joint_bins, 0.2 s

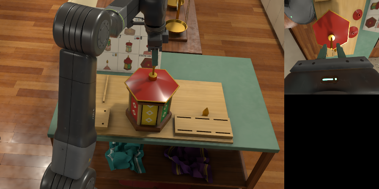R joints -12 27 71 -5 80 74, 576 23 328, 4 -8 -100, 88 48 0, 32. Torso joints 442. Base. Camera -237 -355 1039, 63 32 -71, 51 -86 6

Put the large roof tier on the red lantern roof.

131 128 119 128 137 125 106 128 128 128 128
